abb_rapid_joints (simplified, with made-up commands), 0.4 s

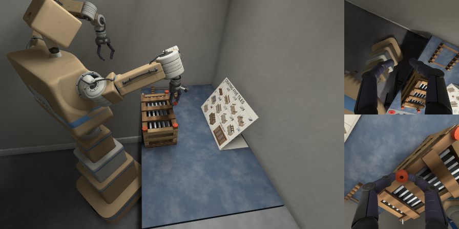R joints 119 43 -124 94 -75 19 -42, 413 -370 206, 0 -1 -100, -100 0 0, 22, tips 0 -20 146, 0 19 146. L joints 141 20 -121 99 -72 44 -37, 380 208 350, 0 0 -100, 94 -34 0, 34, tips 0 26 146, 0 -25 146. Torso joints 541. Base. Camera -229 -816 821, 60 43 -68, 60 -80 2
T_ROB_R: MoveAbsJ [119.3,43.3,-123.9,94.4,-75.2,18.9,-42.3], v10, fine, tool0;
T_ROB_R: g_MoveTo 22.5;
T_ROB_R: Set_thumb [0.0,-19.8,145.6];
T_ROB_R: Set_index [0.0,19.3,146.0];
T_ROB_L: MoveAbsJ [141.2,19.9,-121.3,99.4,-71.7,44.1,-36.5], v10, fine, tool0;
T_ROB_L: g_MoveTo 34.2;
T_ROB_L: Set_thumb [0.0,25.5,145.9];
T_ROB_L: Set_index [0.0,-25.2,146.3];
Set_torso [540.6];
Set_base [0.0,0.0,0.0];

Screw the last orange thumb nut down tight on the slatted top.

T_ROB_R: MoveAbsJ [119.7,30.4,-122.8,101.4,-67.9,20.7,-74.6], v300, fine, tool0;
T_ROB_R: g_MoveTo 7.6;
T_ROB_R: Set_thumb [0.0,-9.7,142.3];
T_ROB_R: Set_index [0.0,3.4,140.1];
T_ROB_L: MoveAbsJ [141.2,19.9,-121.3,99.5,-71.7,44.1,-36.4], v10, fine, tool0;
T_ROB_L: Set_thumb [0.0,25.1,145.4];
T_ROB_L: Set_index [0.0,-24.6,146.2];
Set_base [0.0,0.1,0.0];
